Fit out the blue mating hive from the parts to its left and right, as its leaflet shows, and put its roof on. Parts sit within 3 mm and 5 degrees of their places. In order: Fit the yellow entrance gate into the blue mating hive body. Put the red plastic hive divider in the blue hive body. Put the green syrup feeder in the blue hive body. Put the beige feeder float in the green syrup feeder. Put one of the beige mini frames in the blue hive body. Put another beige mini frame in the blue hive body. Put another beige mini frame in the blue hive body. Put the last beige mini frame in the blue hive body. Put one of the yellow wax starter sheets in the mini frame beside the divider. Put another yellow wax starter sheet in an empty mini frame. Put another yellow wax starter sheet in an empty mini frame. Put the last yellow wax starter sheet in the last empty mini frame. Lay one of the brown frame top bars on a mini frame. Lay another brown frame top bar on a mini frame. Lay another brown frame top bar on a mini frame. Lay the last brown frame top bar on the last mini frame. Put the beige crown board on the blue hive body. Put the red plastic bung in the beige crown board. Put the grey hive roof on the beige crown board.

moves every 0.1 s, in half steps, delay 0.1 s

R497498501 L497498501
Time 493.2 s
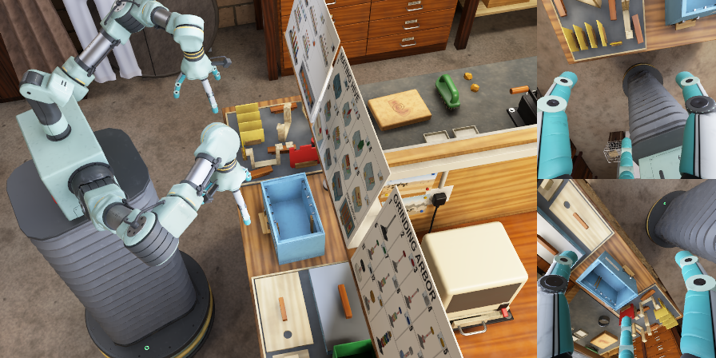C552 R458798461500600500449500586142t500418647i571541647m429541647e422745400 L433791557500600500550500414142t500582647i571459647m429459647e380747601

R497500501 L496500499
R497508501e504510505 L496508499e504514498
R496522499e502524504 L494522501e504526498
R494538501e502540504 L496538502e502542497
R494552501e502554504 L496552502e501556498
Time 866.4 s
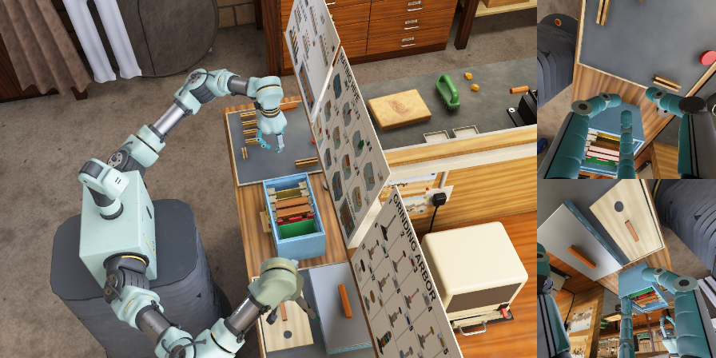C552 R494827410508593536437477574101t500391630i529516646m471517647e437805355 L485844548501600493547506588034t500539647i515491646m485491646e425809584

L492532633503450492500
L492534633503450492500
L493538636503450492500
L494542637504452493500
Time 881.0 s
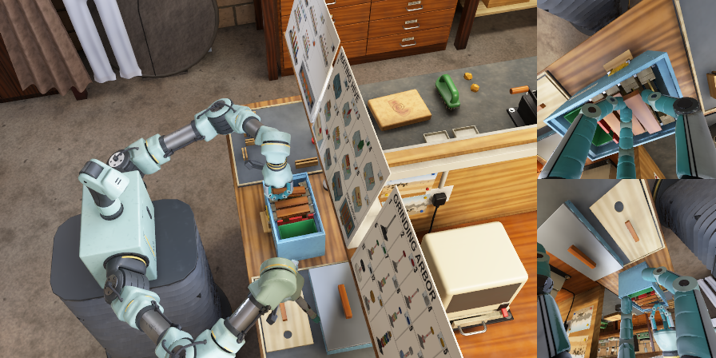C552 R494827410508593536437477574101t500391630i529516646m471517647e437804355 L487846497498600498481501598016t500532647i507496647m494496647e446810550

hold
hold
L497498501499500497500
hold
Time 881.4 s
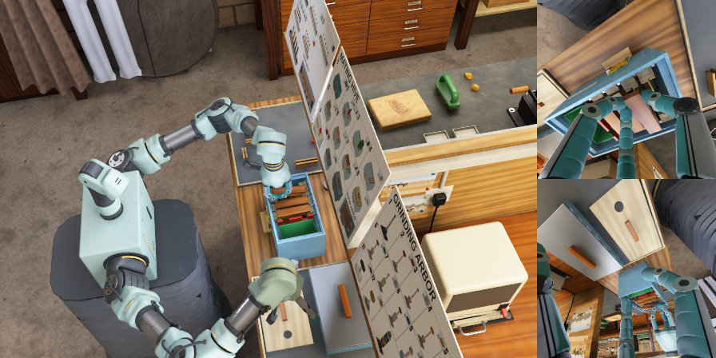C552 R494827410508593536437477574101t500391630i529516646m471517647e437804355 L487846497503600498481502598016t500532647i507496647m494496647e446811551

hold
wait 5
L498500503
L498504503
L498508503
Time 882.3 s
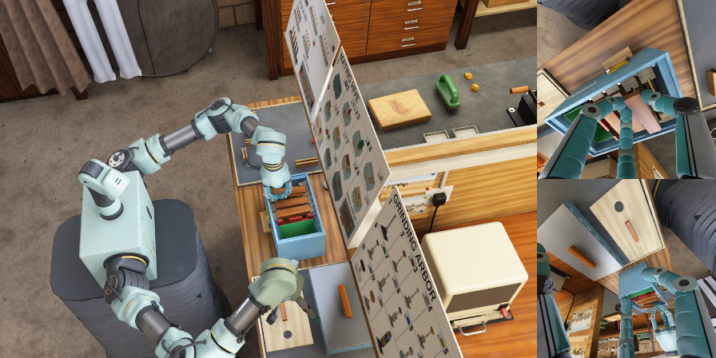C552 R494827410508593536437477574101t500391630i529516646m471517647e437804355 L487846497503600498481502598016t500532647i507496647m494496647e446811552

L497512501
L497512501
L498510499
hold
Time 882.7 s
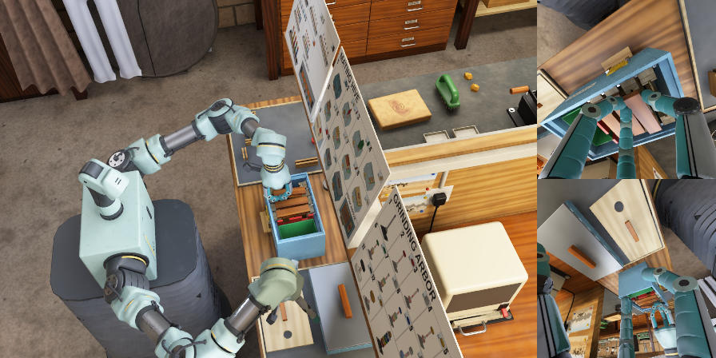C552 R494827410508593536437477574101t500391630i529516646m471517647e437804355 L487848497503600498481502598016t500532647i507496647m494496647e446813552

L496500502500500500500
L496498507
L496498507
hold
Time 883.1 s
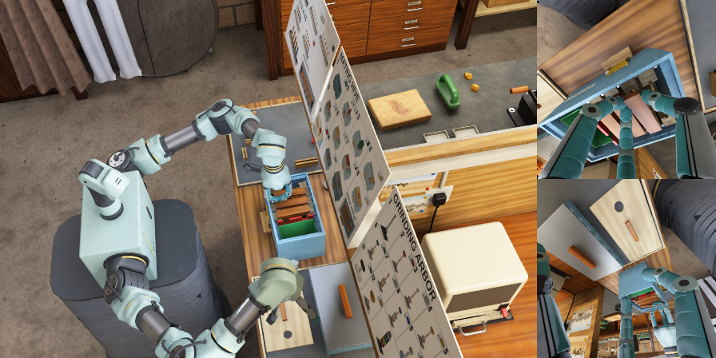C552 R494827410508593536437477574101t500391630i529516646m471517647e437804355 L487849497503600498481502598016t500532647i507496647m494496647e446813552

L497500501
hold
L498500499
L500500500500498500500
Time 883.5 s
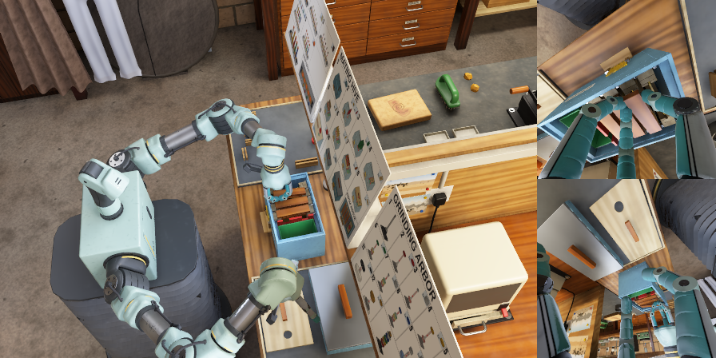C552 R494827410508593536437477574101t500391630i529516646m471517647e437804355 L487849497503600498481502598016t500532647i507496647m494496647e446813552

L503498499
L503498499500496500500
hold
hold
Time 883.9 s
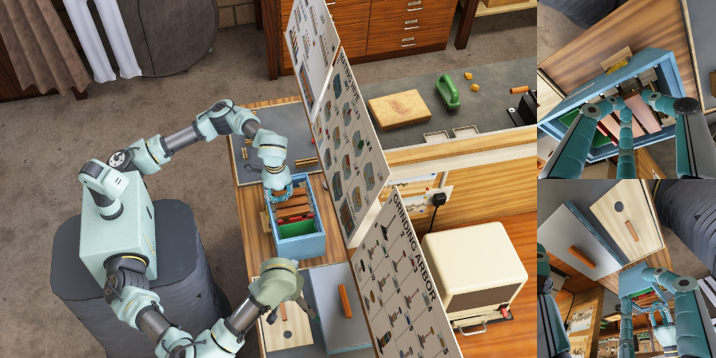C552 R494827410508593536437477574101t500391630i529516646m471517647e437804355 L488850497503600498480502598016t500532647i507496647m494496647e446813552

hold
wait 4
L496498502t500510500i507496500m493496500
Lt500515500
Lt500517499i507496500m493496500
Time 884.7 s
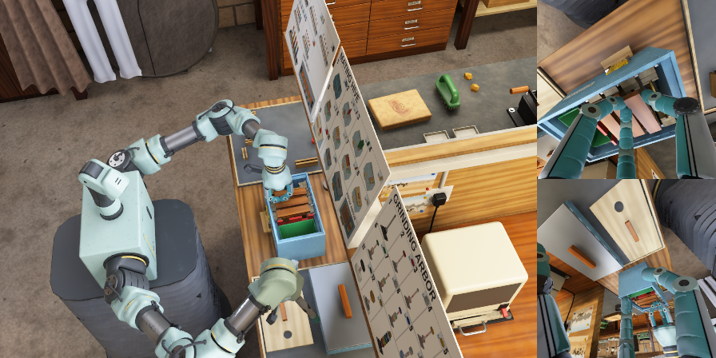C552 R494827410508593536437477574101t500391630i529516646m471517647e437804355 L488850497503600498479502598017t500533647i507496646m493496647e446813551

Lt500507500i507496500m492496500
Lt500497500i503498500m496498500
Lt500492500m498499500
Lt500494500
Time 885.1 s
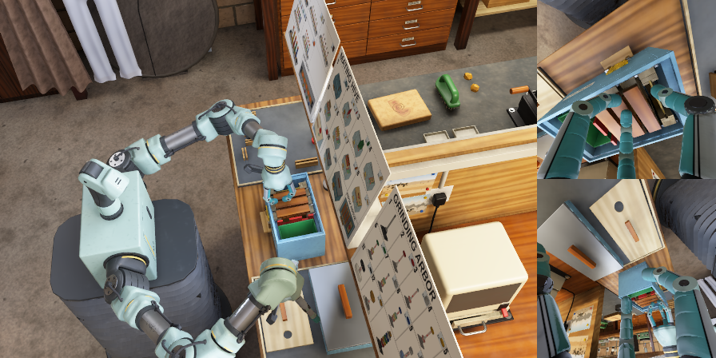C552 R494827410508593536437477574101t500391630i529516646m471517647e437804355 L488850497503600498479502598038t500546646i515491646m485491647e446813552

hold
hold
hold
Rt500525516i493496502m508495501
Rt500521514
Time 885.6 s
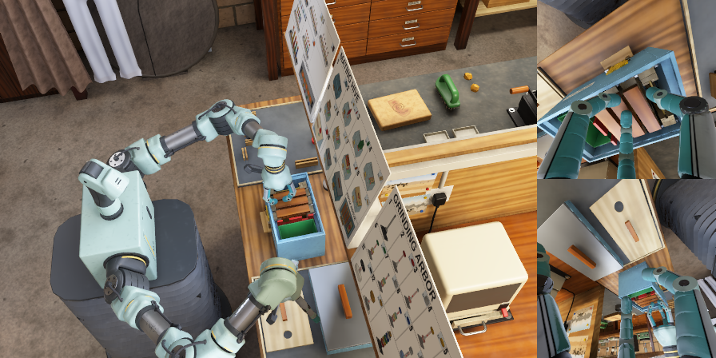C552 R494827410508593536437477574101t500391630i529516646m471517647e437804355 L488850497503600498479502598034t500540646i515491646m485491647e446813552

Rt500525515i492496501m509495501
Rt500524509i490494499m509495499
Rt500521507
Rt500516504
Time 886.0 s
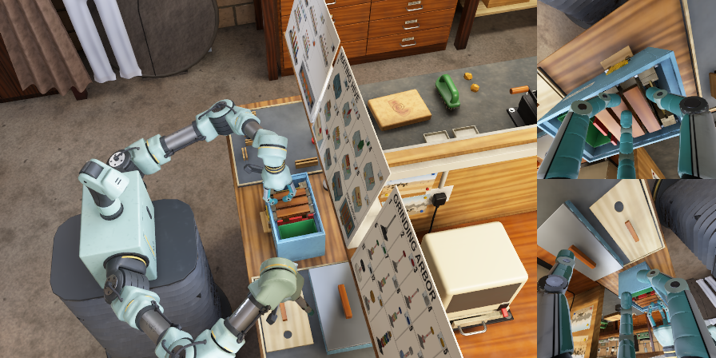C552 R494827410508593536437477574070t500419648i521512648m480511648e437804355 L488850497503600498479502598034t500540646i515491646m485491647e446813552

Rt500513501
Rt500511500
Rt500511500
Rt500511499
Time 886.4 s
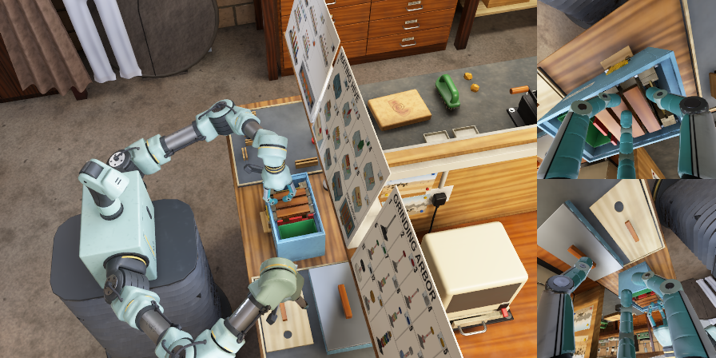C552 R494827410508593536437477574049t500439651i516509647m484509647e437804355 L488850497503600498479502598034t500540646i515491646m485491647e446813552

Rt500511498
Rt500510498
Rt500510497
Rt500508497
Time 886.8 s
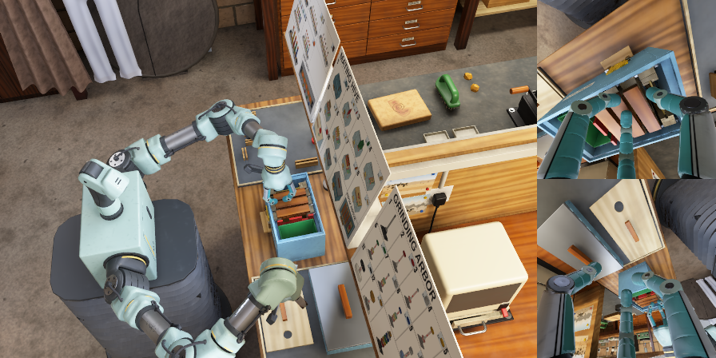C552 R494827410508593536437477574040t500453650i515508647m484509647e437804355 L488850497503600498479502598034t500540646i515491646m485491647e446813552

R496498499 L497496501
R492508487 L497482501
R485520471498502499500 L496466502
R476540446497508498500 L493450510
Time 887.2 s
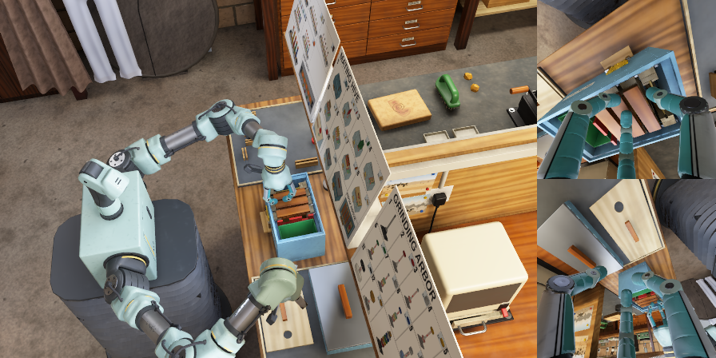C552 R494827410508593536437477574034t500460647i515508647m484509647e436805354 L488849497503600498479502598034t500540646i515491646m485491647e446813551

R466558420492518497500 L489442521500502500500
R460574404488528497500 L482444546499510497500
R457584398483538496500 L476448570499520494500
R459590402480544494500 L470458586497532491500
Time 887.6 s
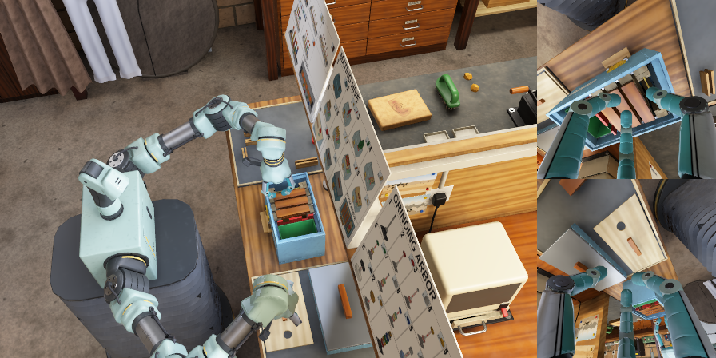C552 R490835399511594532442480579034t500461647i515508647m484509647e430811346 L487842499503600498480502598034t500540646i515491646m485491647e444807552

R463594407478548493500 L467466591496540488500
R468602410478548493500 L468472586494546487500e459506585
R472608410478546493500 L469478580495548485500
R478614416482542495500 L474482574495548485500
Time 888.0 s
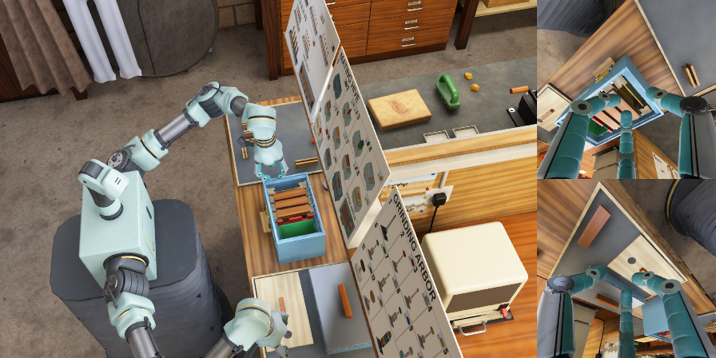C552 R485850384520596519462490592034t500461647i515508647m484509647e419821337 L483836512508600495499505600034t500540646i515491646m485491647e437805565

R484612425483534496500 L476484570495548485500
R491594444489522498500 L474486569495548485500
R497572465494512498500 L474486569494550487500
R500544481 L475486567495550485500
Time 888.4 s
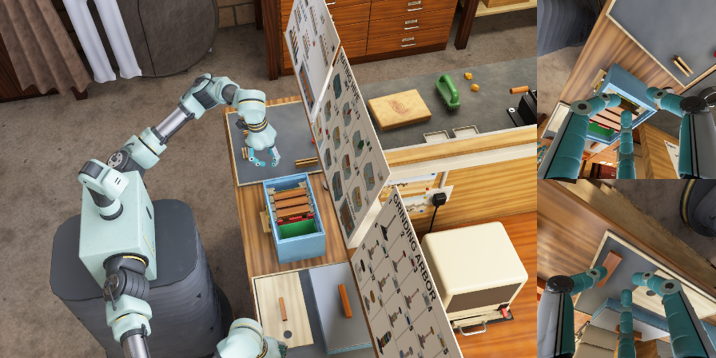C552 R483867371525597506481499598034t500461647i515508647m484509647e411831332 L480834523514599490525506597034t500540646i515491646m485491647e431807577

L475486567496550488500
L478486567497548486500
L475486567495548485500
L476486570495548485500
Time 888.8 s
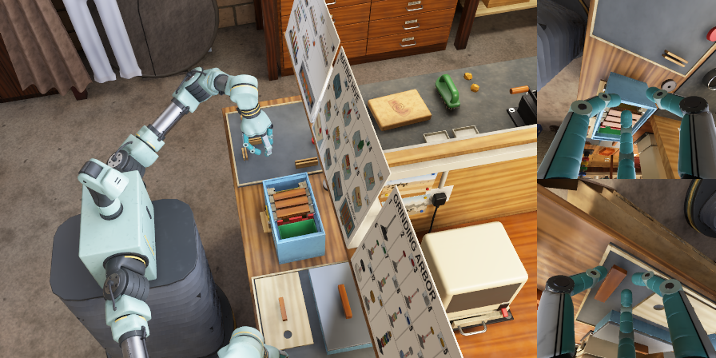C552 R483873369525597504483500599034t500461647i515508647m484509647e409833331 L477832533517597483550506587034t500540646i515491646m485491647e423809586

L474486574495550485500
L473486578495550485500
L472486584495548485500
L471484593496544488500
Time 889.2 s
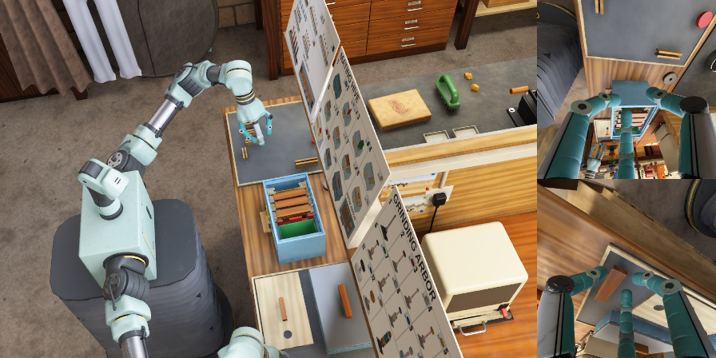C552 R483873369525597504483500599034t500461647i515508647m484509647e409833331 L473830543520595476571503571034t500540646i515491646m485491647e415811595

L467484598497538491500
L471484589497526493500
L476488570
L484490542499506497500
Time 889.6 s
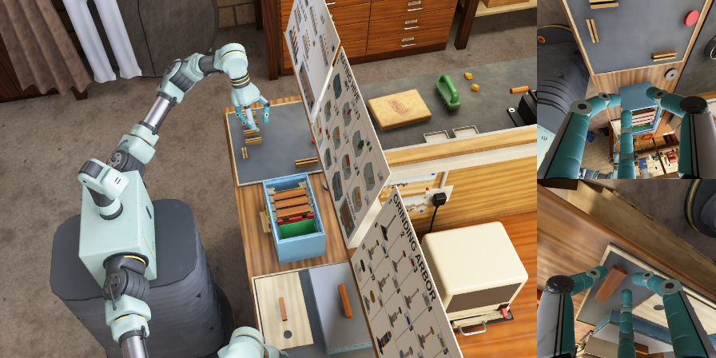C552 R483873369525597504483500599034t500461647i515508647m484509647e409833331 L469828557519593470584500554034t500540646i515491646m485491647e405812601

hold
hold
hold
hold
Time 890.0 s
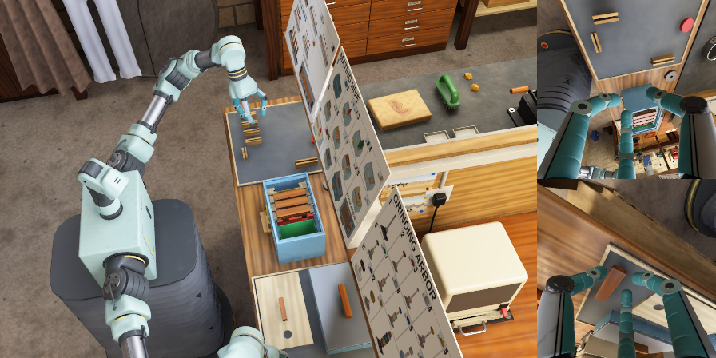C552 R483873369525597504483500599034t500461647i515508647m484509647e409833331 L468827562520593469585499552034t500540646i515491646m485491647e402812603

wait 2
R503506499
R508516498 L497498501
R513526499500502500500
R512526500
R509520501
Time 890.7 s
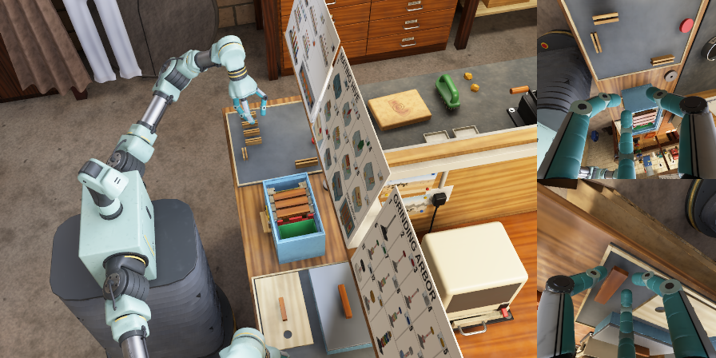C552 R484875368525597504483500599034t500461647i515508647m484509647e410833331 L468827562520593469585499552034t500540646i515491646m485491647e402812603

hold
hold
hold
hold
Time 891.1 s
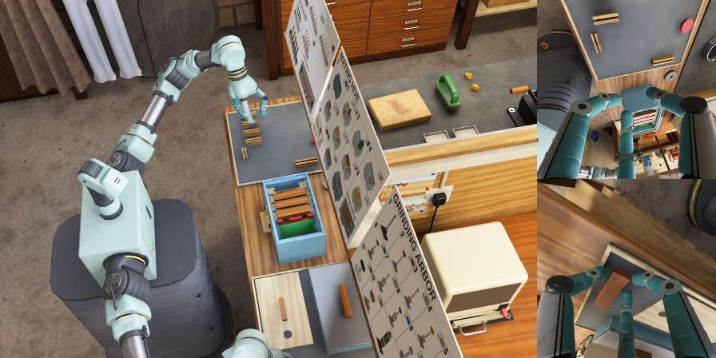C552 R485877369525597504484500599034t500461647i515508647m484509647e410833332 L468827562520593469585499552034t500540646i515491646m485491647e402812603

Ri492496500m507496500
Rt500513500
Rt500515500m508496500
Ri496498499m505497499
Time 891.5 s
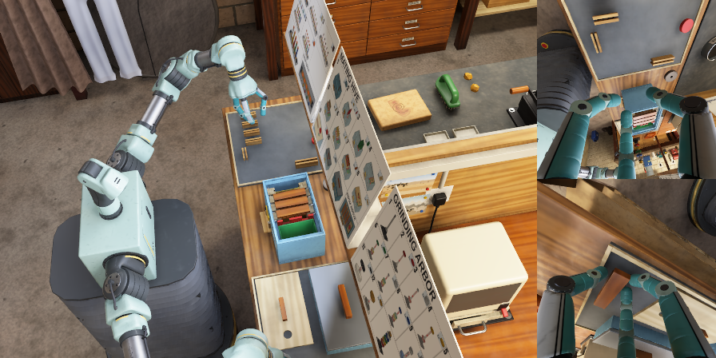C552 R485877369525597503484501599023t500466647i510506647m489506647e410833332 L468827562520593469585499552034t500540646i515491646m485491647e402812603

R497498501t500508499i497497499m504497499 L497498501
Ri495494498m505494498
Ri494491496m507491496
Ri494489495m508489495
Ri494488494m508488493
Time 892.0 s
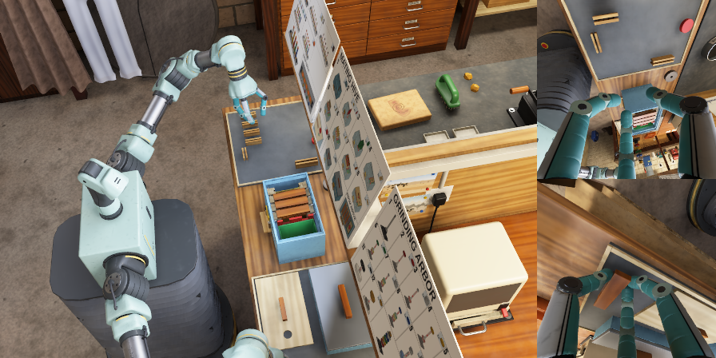C552 R485878369525597504484500599017t500469648i507506647m493506648e410834332 L468827562520593469585499552034t500540646i515491646m485491647e402812603

Ri494488493m507488493
hold
hold
hold
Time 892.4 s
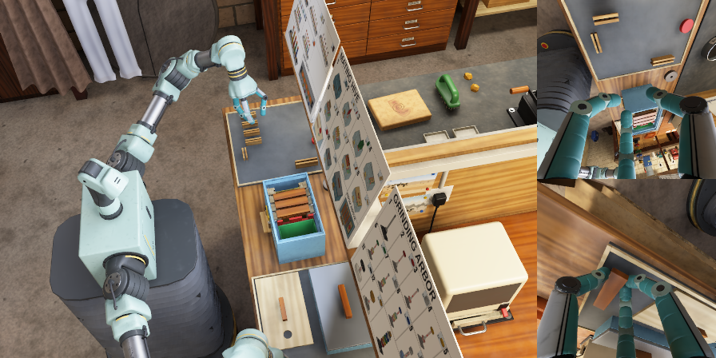C552 R485878369525597504484500599016t500465649i507501646m494502646e410834332 L468827562520593469585499552034t500540646i515491646m485491647e402812603

R498484503
R497468512
R497448538e523468513
R494434568e537456520
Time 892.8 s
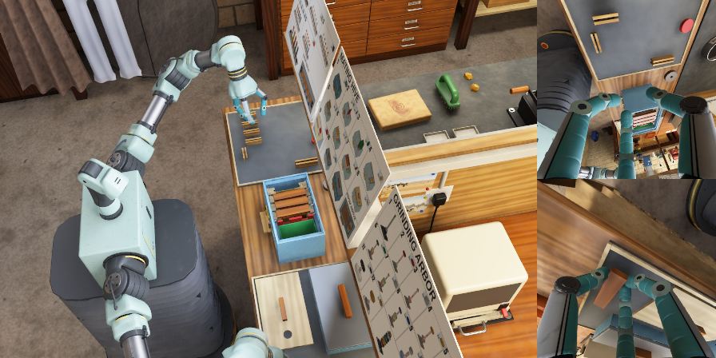C552 R485876369525597504484500599016t500465649i507501645m494501646e411833332 L468827562520593469585499552034t500540646i515491646m485491647e402812603

R491426599
R489426619499500502500
R489430631499500504500
R490432637499498504500
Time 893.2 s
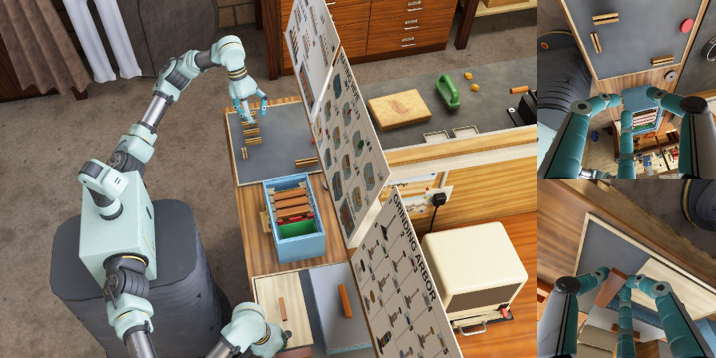C552 R484865384525597504484500599016t500465649i507501645m494501646e417826335 L468827562520593469585499552034t500540646i515491646m485491647e402812603

R489436638498498506500
R489438641498498506500
R491440642500498507500
R493442643500500507500
